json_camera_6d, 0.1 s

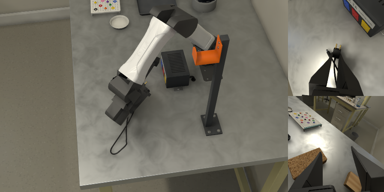R -94 -704 1786, -72 69 -7, -69 -72 -6, 75. L -11 -33 1389, -3 1 100, 75 66 2, 17. Camera 1118, -2 -60 -80
{"right": {"position": [-0.094, -0.704, 1.786], "rotation": [0.094, -0.002, -0.996, -0.689, -0.722, -0.064], "gripper": 0.075}, "left": {"position": [-0.011, -0.033, 1.389], "rotation": [0.661, -0.750, 0.029, 0.750, 0.661, 0.021], "gripper": 0.017}}

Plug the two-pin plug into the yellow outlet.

{"right": {"position": [-0.094, -0.704, 1.786], "rotation": [0.094, -0.002, -0.996, -0.690, -0.721, -0.064], "gripper": 0.075}, "left": {"position": [-0.007, -0.037, 1.391], "rotation": [0.738, -0.675, -0.004, 0.673, 0.736, -0.071], "gripper": 0.007}}
